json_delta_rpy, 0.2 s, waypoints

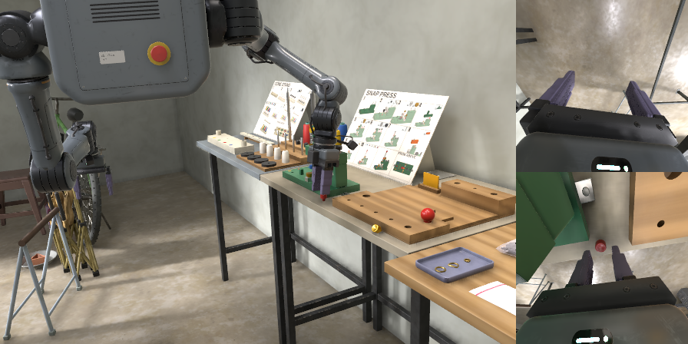R 153 -471 840, -4 13 -99, -97 -24 0, 36. L 469 221 821, 0 0 -100, 0 100 0, 94. Base. Camera -1126 -71 1268, 95 -16 -26, -19 -98 -7

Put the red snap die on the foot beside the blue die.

{"right": {"position": {"x": 0.2, "y": 0.4, "z": -9.9}}, "left": {"position": {"x": 0.0, "y": -0.1, "z": 0.0}}, "base": {"forward": -0.1, "left": 0.0, "turn_left": 0.0}}
